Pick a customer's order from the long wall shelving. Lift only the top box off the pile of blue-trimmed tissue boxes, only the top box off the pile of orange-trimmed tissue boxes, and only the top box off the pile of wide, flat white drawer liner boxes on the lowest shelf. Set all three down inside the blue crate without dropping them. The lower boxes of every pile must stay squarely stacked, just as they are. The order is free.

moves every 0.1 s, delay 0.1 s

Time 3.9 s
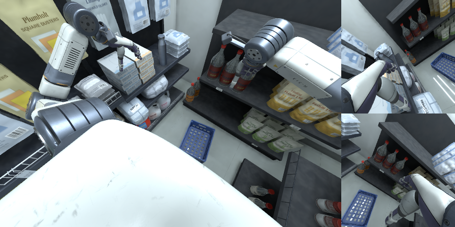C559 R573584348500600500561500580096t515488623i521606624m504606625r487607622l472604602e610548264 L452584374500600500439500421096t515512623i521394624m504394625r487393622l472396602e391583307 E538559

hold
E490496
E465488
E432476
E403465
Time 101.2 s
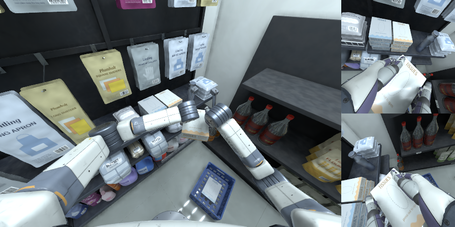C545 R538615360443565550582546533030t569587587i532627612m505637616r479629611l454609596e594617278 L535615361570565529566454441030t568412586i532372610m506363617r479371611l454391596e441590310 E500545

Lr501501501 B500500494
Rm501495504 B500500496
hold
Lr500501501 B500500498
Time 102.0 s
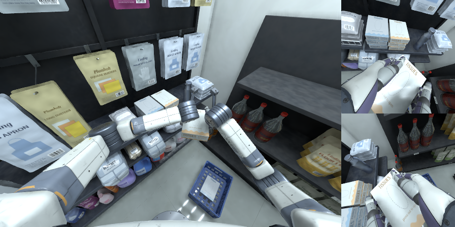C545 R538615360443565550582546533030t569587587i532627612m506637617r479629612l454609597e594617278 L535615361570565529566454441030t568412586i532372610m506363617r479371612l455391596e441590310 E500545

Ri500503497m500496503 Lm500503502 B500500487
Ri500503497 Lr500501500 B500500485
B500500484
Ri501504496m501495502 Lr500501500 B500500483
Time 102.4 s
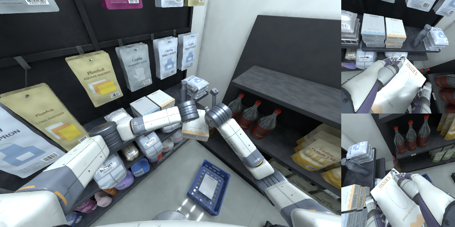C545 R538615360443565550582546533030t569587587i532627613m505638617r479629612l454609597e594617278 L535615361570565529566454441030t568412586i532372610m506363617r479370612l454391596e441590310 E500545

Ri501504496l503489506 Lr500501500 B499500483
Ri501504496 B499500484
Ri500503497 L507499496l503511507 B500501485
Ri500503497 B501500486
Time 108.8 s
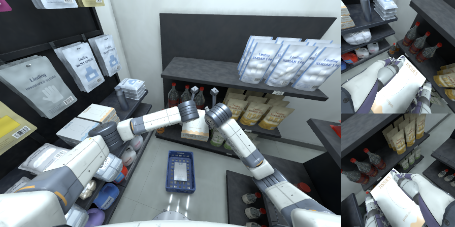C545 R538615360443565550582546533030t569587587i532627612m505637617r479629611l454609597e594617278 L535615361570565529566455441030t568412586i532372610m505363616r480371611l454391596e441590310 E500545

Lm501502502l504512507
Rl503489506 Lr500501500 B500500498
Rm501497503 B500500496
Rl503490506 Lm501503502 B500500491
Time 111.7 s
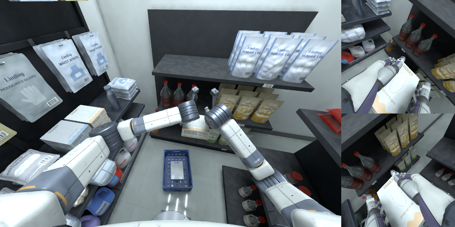C545 R538615360443565550582546534030t569587587i532628612m506638616r480630611l455610596e594617278 L536615360570565528566454440030t568412586i532372610m506362616r479370611l454390596e441590310 E500545

R494527500e497526496 L506526497e502526498
R494523500e497525498 L506523497l504513508e503525499
R494520500501501503500r500498501e497524500 L506520497e503524499
R494521499e497524500 L506521497r500502501e503525499
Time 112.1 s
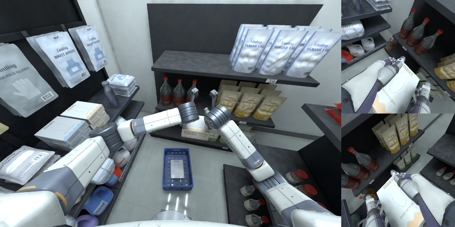C545 R538617360443565550582546534030t569587587i532628612m506638616r480629611l455609596e594617277 L536617360570565528566454440030t568412586i532372610m506362616r479370611l454390596e441591309 E500545

R494523499r499498501l502488507e497525499 L507522497e503525499
R494522500e496525500 L507521497l503514508e503525499
R494522500e496525500 L507521496e503525499
R494523500r500498502e496525499 L506523496r500501501e502526499
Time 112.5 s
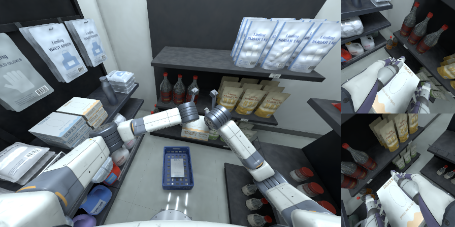C545 R538617360443565551582546534030t569587587i532628612m506638616r479630611l454609596e594617277 L536617360570565528566454440030t568412586i532372610m506362616r479371611l455390596e441591310 E500545

R494522500e496525499 L506523497e502525499
R494521500e496524500 L506521497e503524499
R494522500l504487508e497524499 L506521497l503514508e503524499
R494522500e497524499 L507521497e503525499
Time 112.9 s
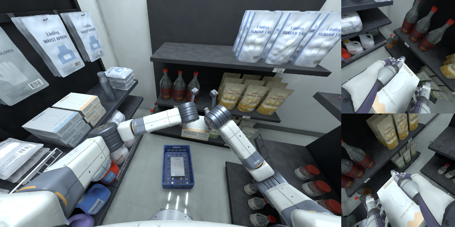C545 R538616360443565551582546534030t569587587i532628612m506638616r479630611l454609596e594617277 L536617360570565528566454440030t568412586i532372610m506362616r479371611l455391596e441591310 E500545

R494522500e497524500 L507521497r500502501e503525499
R494521500r501497502e496524500 L507522497e503525499
R494522500e496525500 L506522496e502525499
R494522500e496525500 L506522496e502525499
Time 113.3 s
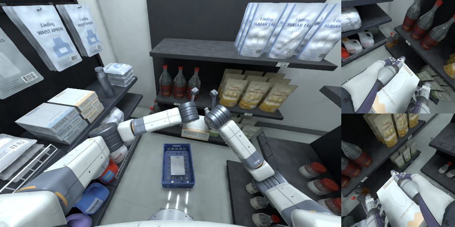C545 R538617360443565551582546534030t569587587i532628612m506638616r479630611l454610596e594617277 L536617360570565528566455440030t568412586i532372610m506362616r479371611l454391596e441591310 E500545

R494522500e496525500 L507521497l504514508e503525499
R494522500e496525499 L507522497r500501502e503525499
R494522500r500498501l504486507e496524499 L507522497e503525499
R493522500e497524500 L506521497e502525499
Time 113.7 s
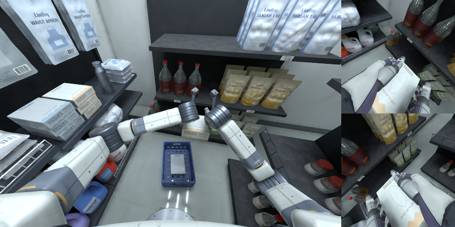C545 R538616360443565551582546534030t569587587i532628612m506638616r480629612l454609597e594617277 L536616360570565528566455440030t568412586i532372610m506362616r479371611l454391597e441591310 E500545

R493522500e497524500 L506521497e503525499
R494522500e496525500 L507521496e503525499
R494523500l503487507e496526499 L507523496r501501500e503526499
R494523499e496526499 L507523496e503526499
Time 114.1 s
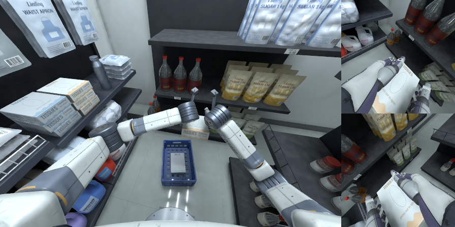C545 R538616360443565551582546534030t569587587i532628612m506638616r480629612l455609597e594617277 L535616360570565528566455440030t568412586i532372610m506362616r479370612l455391597e441591310 E500545

R493523499e496526499 L507523497e503526499
R493520500l503488507e496524501 L507520497e503524499
R493516500r500499501e496522503 L507515497r500501500e503522500
R494511500e496517503 L507511497e503517500
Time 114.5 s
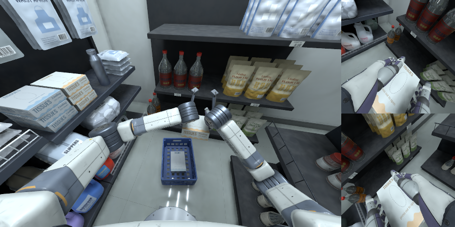C545 R538616360443565551582546534030t569587587i532628612m506638616r480629612l455609597e594617277 L535616360570565528566455440030t568412586i532372610m506362616r480371612l455391597e441591310 E500545

R494507500e496512501 L507507497e503511500
R494503500
hold
hold
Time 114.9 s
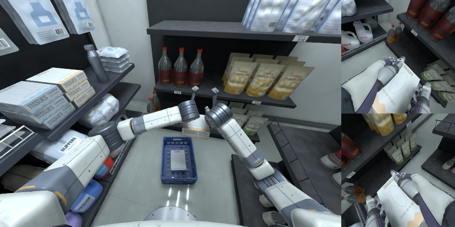C545 R538614360443565551582546534030t569587587i532628612m506638616r479630611l455610596e594617278 L536615360570565528566454440030t568412586i532372610m506362616r480371611l455391597e441590310 E500545

Lr500501501
hold
Rr499498501
R494502500 L506501496
R494505500l503486508e496506499 L506503496e502507498
R494509500e496511500 L506508497e503512499
R493513500e496516500 L507513497e503516499
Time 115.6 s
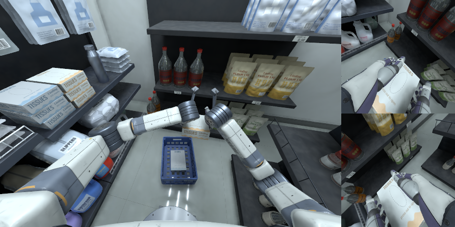C545 R538615360443565551582546534030t569587587i532628612m506638616r479629611l454609596e594617278 L536615360570565528566454440030t568412586i532372610m506362616r479371611l455391597e441590310 E500545

R493517500r500498501e496520500 L507517497e503520499
R494521500e496523499 L507520497l503514507e503523499
R494525500e497526498 L507524497r500500501e503526498
R494529500r501499502e497527496 L507527497e503528497
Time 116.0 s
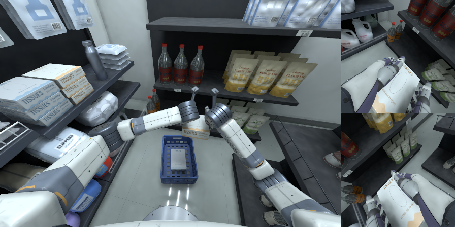C545 R538615360443565551582546534030t569587587i532628612m506638616r479629611l454609597e594617278 L535615360570565528566455440030t568412586i532372610m506362616r479371611l454391597e441590310 E500545

R493527500e497526497 L507526497e502527497
R493524499e496525498 L506523497r500501500e502526498
R494521500e496524499 L506522497e502525499
R494522500e496525499 L507522496e503525499
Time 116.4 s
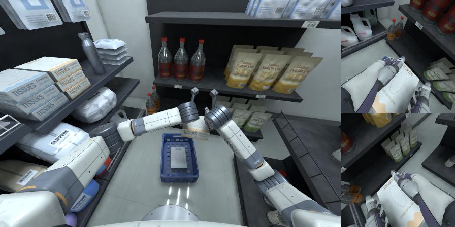C545 R538616360443565551582546534030t569587587i532628612m506638616r479630612l454609597e594617277 L535617360570565528566455440030t568412586i532372610m506362616r479370612l454391596e441591310 E500545

R494523500e496525499 L507522496e503525499
R493522500r500498500e496524500 L507521497e503525499
R493522500e496524500 L507521497l504513508e503525499
R494521500l504486508e496524500 L507521497e503525499
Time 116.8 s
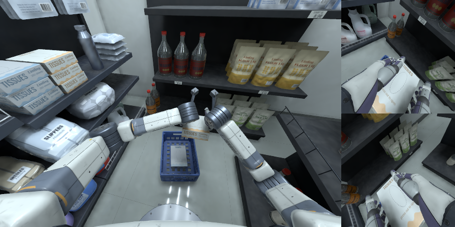C545 R538617360443565551582546534030t569587587i532628612m506638616r479630612l454609597e594617277 L535617360570565528566455440030t568412586i532372610m506362616r479370611l454391596e441591310 E500545

R494523500e497525499 L507522497e503525499
R494522500e496525500 L506521497e503525499
R494523500l504487507e496525499 L506523496e502525499
R494522500e496525500 L507522496e503525499
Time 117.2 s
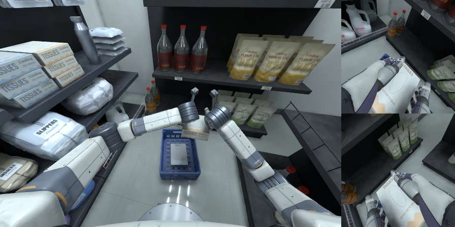C545 R538617360443565551582546534030t569587587i532628612m506638616r479629611l455609597e594617277 L536616360570565528566455440030t568412586i532372610m506362616r479370611l454390596e441591310 E500545

R494523500e496525499 L507523497l504514508e503525499
R494522500e496524500 L507521497e503525499
R493522500r500499501l503487507e496524499 L506522497e503525498
R493521500e496524500 L506521497e503525498
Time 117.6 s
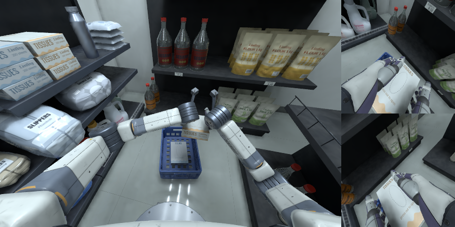C545 R538617360443565551582546534030t569587587i532628612m506638616r479629611l455609597e594617277 L536617360570565528566455440030t568412586i532372610m506362616r479370611l455390597e441591310 E500545

R494520500e496524500 L507520497l504515507e503524499
R494521500e497524500 L507520497e503524499
R494521500e497524500 L507521496l503515507e503524499
R493522500e496524500 L507521496e503525499
